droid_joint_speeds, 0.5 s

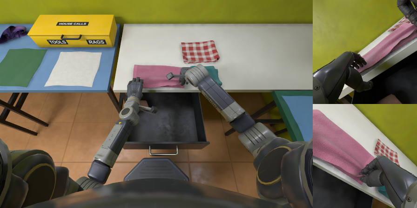R joints 39 37 -74 82 12 -62 39, 566 -143 808, 2 0 -100, 100 0 2, 0, tips 16 41 125, 25 51 126, 4 50 125, -12 46 122, -28 49 109. L joints 3 -3 -23 82 -64 -19 67, 539 85 785, 57 -3 -82, -82 5 -57, 56, tips 15 -12 124, 21 -83 125, 4 -82 125, -13 -83 122, -27 -85 109. Torso joints 602. Base. Head 0 62. Camera 97 -1 1444, 47 0 -88, 0 -100 0

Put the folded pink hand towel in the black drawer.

[-0.10, 0.07, 0.05, -0.03, 0.11, -0.12, 0.00, 1.00, 0.000, 0.000, 0.000, 0.000, 0.000, 0.000, 0.000, 0.000, 0.000, 0.000, 0.000, 0.000, 0.000, 0.000, 0.000, 0.00, 0.00, 0.00, 0.00, 0.00, 0.01, 0.00, 0.42, 0.000, 0.000, 0.000, 0.000, 0.000, 0.000, 0.000, 0.000, 0.000, 0.000, 0.000, 0.000, 0.000, 0.000, 0.000, 0.000, 0.000, 0.000, 0.000, 0.00, 0.00]
